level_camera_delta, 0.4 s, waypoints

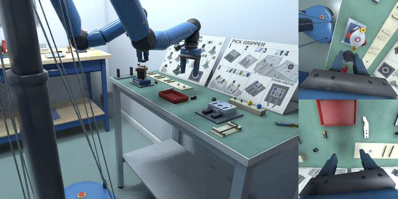R 207 273 1115, 0 100 0, -69 0 72, 70. L -30 224 1199, 7 100 1, 74 -6 67, 33. Base. Camera 380, 0 36 93, 100 -1 0

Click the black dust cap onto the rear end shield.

R499500500500500500500 L489503551499481503492 B500500500
